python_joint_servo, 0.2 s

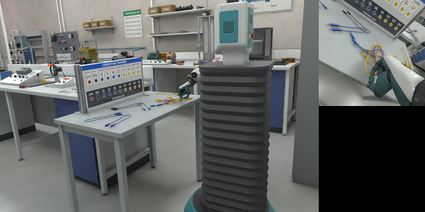R joints -8 14 104 14 -58 13, 413 -286 812, 2 14 -99, 99 -13 1, 0, tips 18 36 106, 19 49 108, 6 45 62, -10 43 55, -22 41 51. Torso joints 432. Base. Camera -364 1465 1256, 47 -85 -25, -88 -48 -6
arm.servo_j([-0.140, 0.244, 1.820, 0.239, -1.004, 0.233])
arm.gripper.move(0.000)
arm.move_thumb(0.018, 0.036, 0.106)
arm.move_index(0.019, 0.049, 0.108)
arm.move_middle(0.006, 0.045, 0.062)
arm.move_ring(-0.010, 0.043, 0.055)
arm.move_little(-0.022, 0.041, 0.051)
torso.move(0.432)
base.move(0.000, 0.000, 0.000)

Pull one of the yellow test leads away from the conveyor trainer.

arm.servo_j([-0.238, 0.230, 1.875, 0.217, -0.962, 0.242])
arm.move_thumb(0.018, 0.041, 0.104)
arm.move_index(0.021, 0.043, 0.104)
arm.move_middle(0.006, 0.044, 0.063)
arm.move_ring(-0.010, 0.044, 0.055)
